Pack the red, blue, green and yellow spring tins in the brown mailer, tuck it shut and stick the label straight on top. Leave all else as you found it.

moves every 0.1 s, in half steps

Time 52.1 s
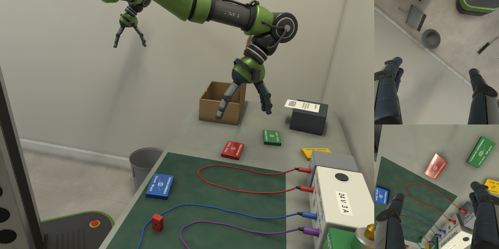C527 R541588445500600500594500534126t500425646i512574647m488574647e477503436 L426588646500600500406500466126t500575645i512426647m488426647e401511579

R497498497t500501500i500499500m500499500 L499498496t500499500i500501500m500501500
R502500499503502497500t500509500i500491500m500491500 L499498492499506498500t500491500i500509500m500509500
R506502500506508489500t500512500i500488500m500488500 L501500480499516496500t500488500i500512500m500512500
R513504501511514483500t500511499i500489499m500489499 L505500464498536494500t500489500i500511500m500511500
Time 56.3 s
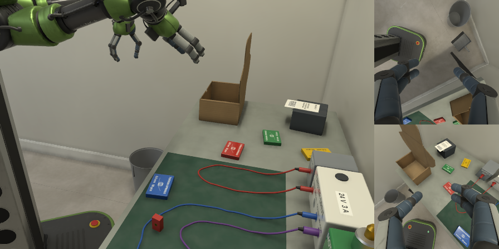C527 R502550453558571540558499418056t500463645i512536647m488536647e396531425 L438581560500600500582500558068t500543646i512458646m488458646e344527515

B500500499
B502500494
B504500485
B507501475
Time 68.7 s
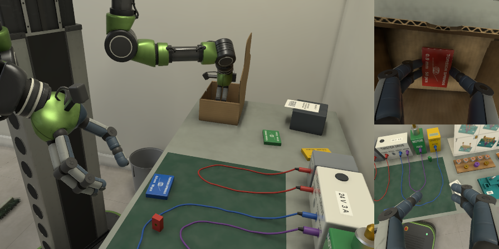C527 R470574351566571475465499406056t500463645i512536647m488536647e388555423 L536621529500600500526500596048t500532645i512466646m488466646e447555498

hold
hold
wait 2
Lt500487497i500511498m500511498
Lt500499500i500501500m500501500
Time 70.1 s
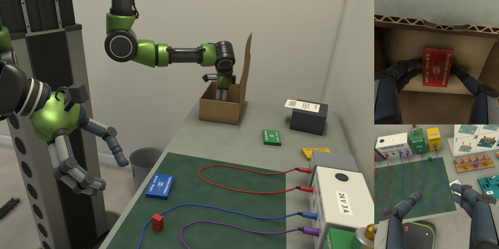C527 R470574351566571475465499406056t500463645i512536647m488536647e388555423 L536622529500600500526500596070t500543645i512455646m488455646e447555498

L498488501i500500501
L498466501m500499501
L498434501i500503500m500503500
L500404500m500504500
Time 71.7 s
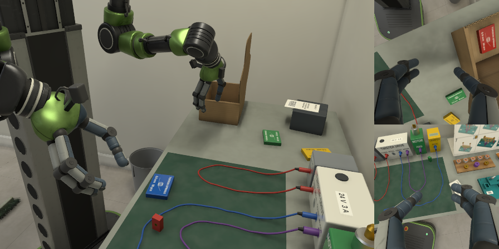C527 R470574351566571475465499406056t500463645i512536647m488536647e388555423 L518598480499599514571491570068t500543646i512457647m488458647e441553514

L431516355484564504500
L429514356484564504500
L429514354486562503500
L429516354488560502500
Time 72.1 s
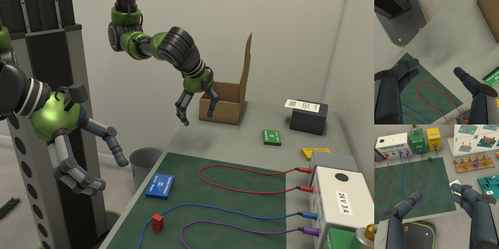C527 R470574351566571475465499406056t500463645i512536647m488536647e388555423 L509600459501600508589495546068t500543646i512457647m488458647e447553519

L429518354490558502500
L430518353490554502500
L432518352493552503500
L432518352495550504500
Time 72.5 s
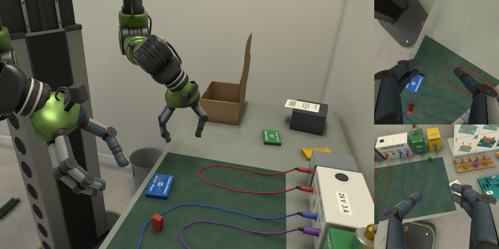C527 R470574351566571475465499406056t500463645i512536647m488536647e388555423 L498603433502600503599497514068t500543646i512457647m488458647e455555513

L432518352495548504500
L431520355495548504500
L440530377495540504500
L454544413497530503500
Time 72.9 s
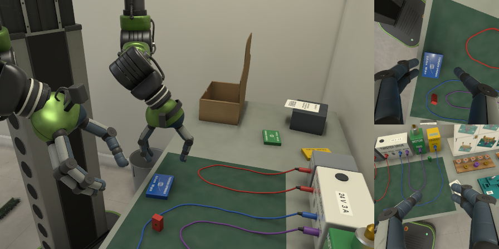C527 R470574351566571475465499406056t500463645i512536647m488536647e388555423 L488607411501600501599499490068t500543646i512457647m488458647e459556499

L472546451497518503500
L485534478
hold
hold
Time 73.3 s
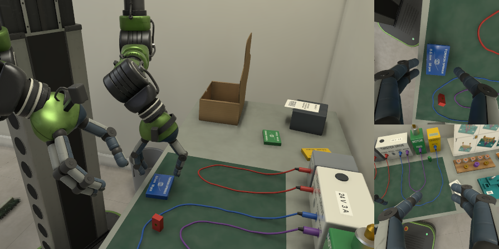C527 R470574351566571475465499406056t500463645i512536647m488536647e388555423 L485612407500600501599500484068t500543646i512457647m488458647e460556495

hold
hold
L501514502
L499528503
L498544501
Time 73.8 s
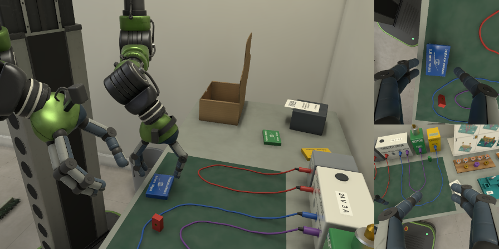C527 R470574351566571475465500406056t500463645i512536647m488536647e388555423 L485614407500600500599500484068t500543646i512457647m488458647e460556495

L498550501
L498548501
L498540501
L498526501
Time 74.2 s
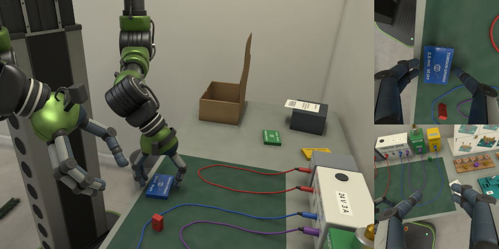C527 R470574351566571475465499406056t500463645i512536647m488536647e388555423 L485621406500600500599500484068t500543646i512457647m488458647e460556494

hold
hold
hold
Lt500496500i500504500m500504500
Lt500488500i500512500m500512500
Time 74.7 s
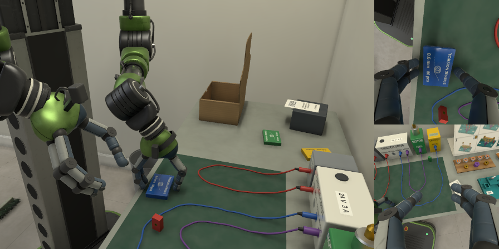C527 R470574351566571475465499406056t500463645i512536647m488536647e388555423 L485623406500600500599500484068t500543646i512458647m488458647e460556494

hold
Lt500489500i500511500m500511500
Lt500491498i500507499m500507499
Lt500481495i500514497m500513497
Lt500473491i500520495m500520495
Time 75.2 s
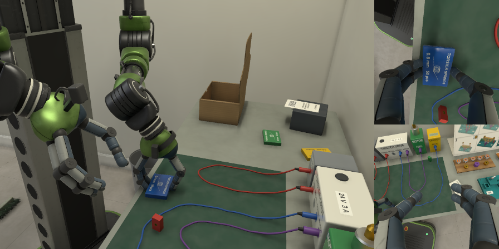C527 R470574351566571475465499406056t500463645i512536647m488536647e388555423 L485623406500600500599500484050t500534646i512467647m488467647e460556494

Li500520495
Lt500474491i500523494m500522494
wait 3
L501500504
L501480504
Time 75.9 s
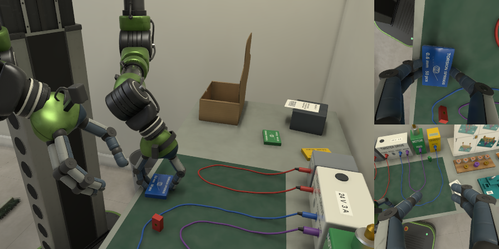C527 R470574351566571475465499406056t500463645i512536647m488536647e388555423 L485623406499600500599501484048t500533645i512467647m488467647e460556494

L502456506
L508422521503492501500
L518404542505484502500
L537414578510470505500
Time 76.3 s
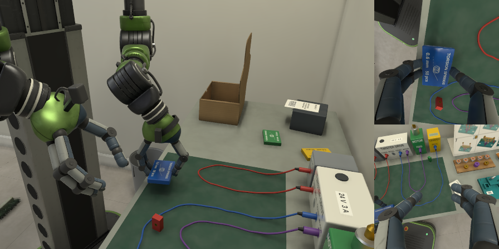C527 R470574351566571475465500406056t500463645i512536647m488536647e388555423 L487611410499600501599501489048t500533645i512467647m488467647e460556496

L553438608514460508500
L565462629516454509500
L570474638518450508500
L569478641518448508500
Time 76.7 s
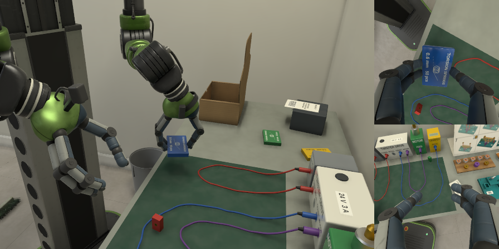C527 R470574351566571475465500406056t500463645i512536647m488536647e388555423 L497605429493599508599506514048t500532645i512467647m488467647e458556503

L567478641517448506500
L566478644514446503500
L564478645513446501500
L563478647510446498500
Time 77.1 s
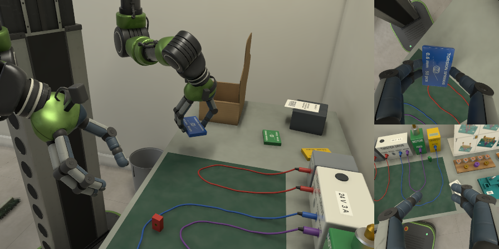C527 R470574351566571475465500406056t500463645i512536647m488536647e388555423 L506602449487598512592507539048t500532645i512467647m488467647e454555509

L561478646509444495500
L559478649505444492500
L558478649503444490500
L556478650502444489500
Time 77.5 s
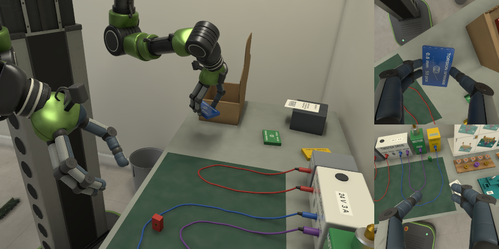C527 R470574351566571475465499406056t500463645i512536647m488536647e388555423 L517598475486599510573503568048t500532645i512467647m488467647e446554511

L554480651501444487500
L551480650501446485500
L548484653500448483500
L546488654498452484500
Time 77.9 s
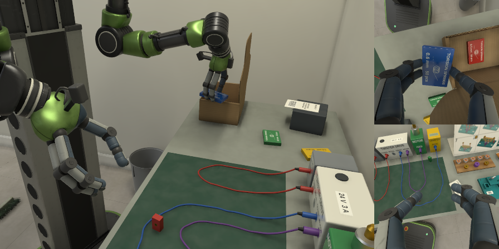C527 R470574351566571475465499406056t500463645i512536647m488536647e388555423 L526595498491600505550500587048t500532645i512467647m488467647e441554507

L546494654498456484500
L546498647497462486500
L544504637498468488500
L539506612496476491500
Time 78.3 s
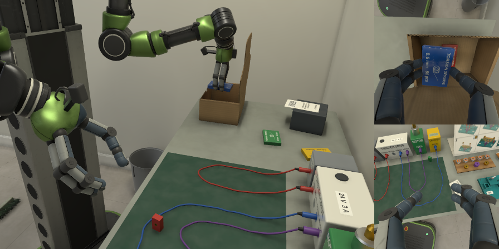C527 R470574351566571475465499406056t500463645i512536647m488536647e388555423 L533594521498600501531500595048t500532645i512467647m488467647e443555500

L530506583
L517504549499492496500
L507502525
hold
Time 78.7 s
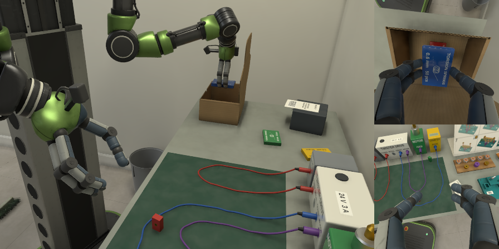C527 R470574351566571475465499406056t500463645i512536647m488536647e388555423 L536595529499600499526501597048t500532645i512467647m488467647e448555498

L499500503502500499500
hold
hold
L498518501t500475493
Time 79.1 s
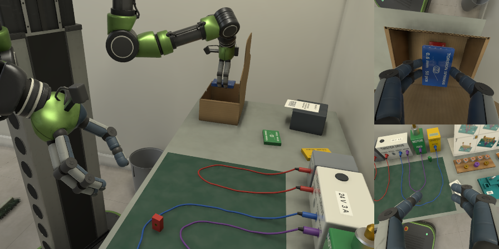C527 R470574351566571475465499406056t500463645i512536647m488536647e388555423 L536595529500600500526500597048t500532645i512467647m488467647e448555498

L498540501
L498568501
L498586501
L498594501
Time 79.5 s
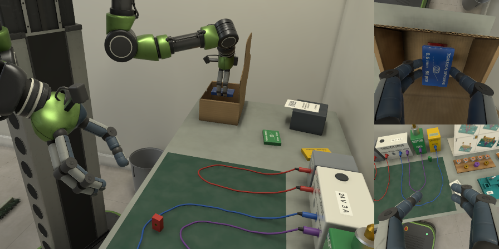C527 R470574351566571475465499406056t500463645i512536647m488536647e388555423 L536606529499600500526500597048t500533645i512467647m488467647e447555498

L498590501
L498572501
L498554501
L498532501
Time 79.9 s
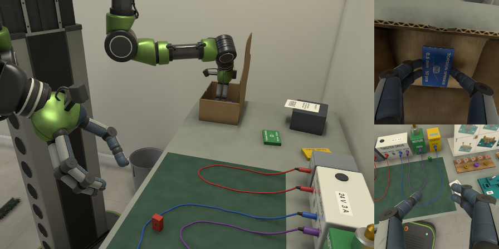C527 R470574351566571475465499406056t500463645i512536647m488536647e388555423 L536618529499600500526500597048t500533645i512467647m488467647e447555498

hold
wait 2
Lt500481495i500518496m500517496
Lt500493499i500506499m500506499
Lt500501500i500499500m500499500
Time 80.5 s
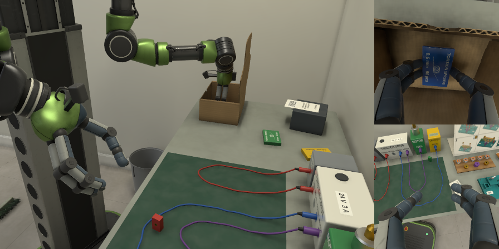C527 R470574351566571475465499406056t500463645i512536647m488536647e388555423 L536619529500600500526500597049t500533645i512467647m488467647e447555498

Lt500502500i500498500m500498500
Lt500503500i500497500m500497500
Lt500503500i500496500m500496500
Lt500508500i500493500m500493500
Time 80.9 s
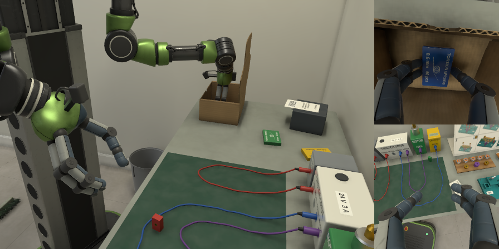C527 R470574351566571475465499406056t500463645i512536647m488536647e388555423 L536619529500600500526500597056t500537645i512463647m488463647e447555498

Lt500506500
hold
Li500499500m500499500
L498494501
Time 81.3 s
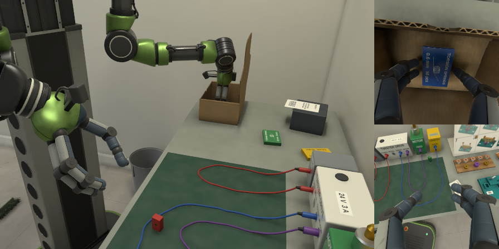C527 R470574351566571475465499406056t500463645i512536647m488536647e388555423 L536619529500600500526500597067t500542645i512458647m488458647e447555498

L498476501
L498450501
L500418500
L497396497
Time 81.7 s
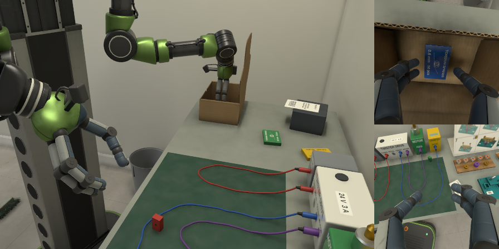C527 R470574351566571475465499406056t500463645i512536647m488536647e388555423 L536611529500600500526500597067t500542645i512458647m488458647e447555498

L492388473499494496500
L485396446497490493500
L479426405495484487500
L473458375494482483500
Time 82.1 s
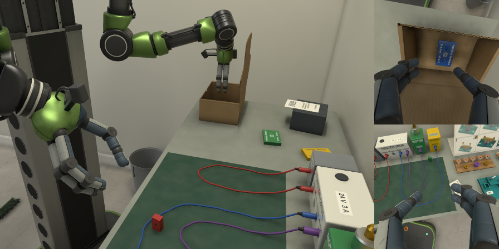C527 R470574351566571475465499406056t500463645i512536647m488536647e388555423 L535596520505600499521500598067t500542645i512458647m488458647e444555499

L474484356490484480500
L480496347489488478500
L485504345486496480500
L491510343485500482500
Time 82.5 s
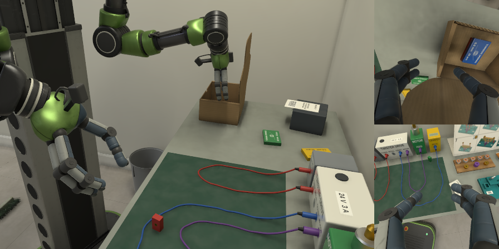C527 R470574351566571475465499406056t500463645i512536647m488536647e388555423 L532595495517598495515502599067t500542645i512458647m488458647e439554505

L495514343483506485500
L504518344484508487500
L519524349487508488500
L543530361
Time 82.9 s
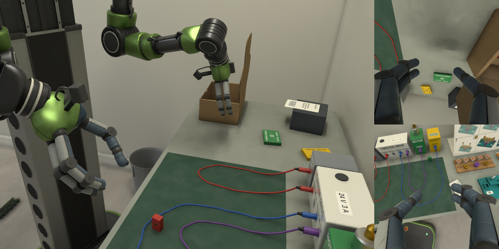C527 R470574351566571475465499406056t500463645i512536647m488536647e388555423 L534597471524596488519508598067t500542645i512458647m488458647e445554509

L579534394499500498500
L612536435506494504500
L635534484512492515500
L642528524515492522500
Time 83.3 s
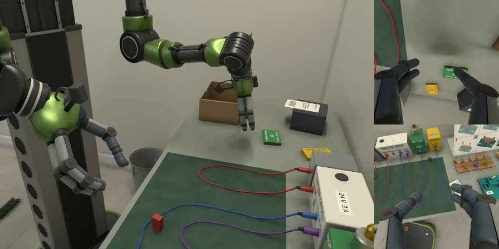C527 R470574351566571475465499406056t500463645i512536647m488536647e388555423 L551603461521598492516505599067t500542645i512458647m488458647e462556498

L640524557516496530500
L626524578513498534500
L596532572511500528500
L562542555506500521500
